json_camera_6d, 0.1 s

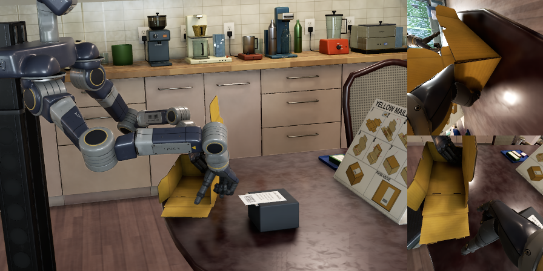R 20 179 1616, -33 89 32, 61 -6 79, 72, tips 15 -12 123, 15 105 124, 6 44 74, -10 40 66, -21 39 60. L 30 124 1979, 70 68 21, 11 -40 91, 6, tips 14 -37 122, 21 -58 124, 4 -58 124, -12 -58 120, -28 -60 109. Base. Camera 1368, -4 -97 -24
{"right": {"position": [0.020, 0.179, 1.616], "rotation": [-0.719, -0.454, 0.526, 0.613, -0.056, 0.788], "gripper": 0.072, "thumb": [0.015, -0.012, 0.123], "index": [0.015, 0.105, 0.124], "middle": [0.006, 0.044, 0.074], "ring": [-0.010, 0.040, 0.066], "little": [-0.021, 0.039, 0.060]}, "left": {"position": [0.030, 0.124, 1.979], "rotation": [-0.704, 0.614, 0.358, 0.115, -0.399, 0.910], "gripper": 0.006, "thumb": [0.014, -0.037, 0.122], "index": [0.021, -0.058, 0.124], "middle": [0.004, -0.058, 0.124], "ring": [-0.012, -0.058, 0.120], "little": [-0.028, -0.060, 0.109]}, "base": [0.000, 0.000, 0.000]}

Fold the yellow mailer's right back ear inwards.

{"right": {"position": [0.020, 0.180, 1.619], "rotation": [-0.719, -0.454, 0.526, 0.613, -0.056, 0.788], "gripper": 0.072, "thumb": [0.015, -0.012, 0.123], "index": [0.015, 0.104, 0.124], "middle": [0.006, 0.044, 0.074], "ring": [-0.010, 0.040, 0.066], "little": [-0.021, 0.039, 0.060]}, "left": {"position": [0.032, 0.133, 1.983], "rotation": [-0.697, 0.618, 0.363, 0.110, -0.408, 0.906], "gripper": 0.000, "thumb": [0.017, -0.051, 0.117], "index": [0.021, -0.053, 0.122], "middle": [0.004, -0.058, 0.124], "ring": [-0.013, -0.058, 0.120], "little": [-0.028, -0.061, 0.109]}, "base": [0.000, 0.000, 0.001]}
